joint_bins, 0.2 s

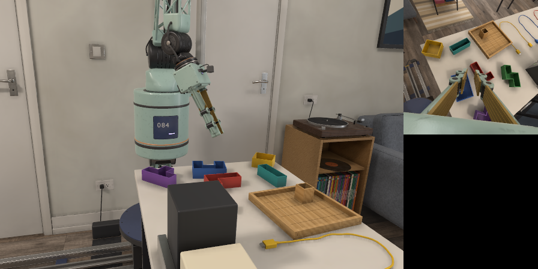R joints 2 34 146 -48 -30 -9, 595 104 185, 35 36 -86, 80 -59 8, 24. Torso joints 163. Camera 1596 -238 455, -93 27 -26, 27 96 3

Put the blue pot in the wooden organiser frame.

150 144 125 86 106 122 35 128
